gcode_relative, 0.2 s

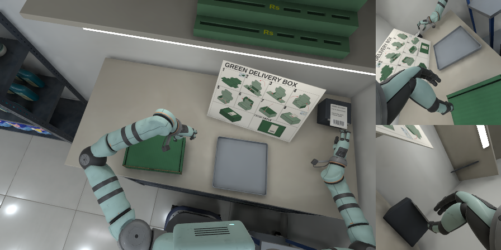R 662 -535 938, 84 -26 -47, 48 -3 88, 26, tips 12 20 104, 18 59 105, 3 59 105. L 495 144 1002, -8 14 -99, -40 90 16, 53, tips 13 -7 105, 18 -72 105, 4 -72 105. Base. Camera 248 85 1861, 34 6 -94, 19 -98 1

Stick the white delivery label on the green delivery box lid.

T1 G91 G1 X6.1 Y-0.6 Z-1.8 A0.0 B0.0 C0.0 S26.4
T2 G91 G1 X0.0 Y0.0 Z0.0 A0.0 B0.0 C0.0 S53.2
